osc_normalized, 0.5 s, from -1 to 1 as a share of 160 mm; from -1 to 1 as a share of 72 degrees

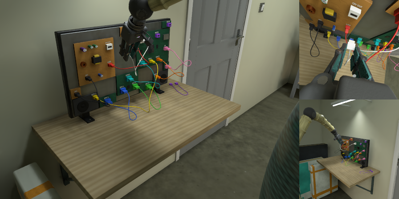R 824 82 329, 56 -8 -83, 5 -99 12, 22. Camera 14 575 589, 71 -54 -45, -60 -80 1

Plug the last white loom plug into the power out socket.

[0.287, 0.047, -0.002, -0.002, -0.001, 0.003, 1.00]
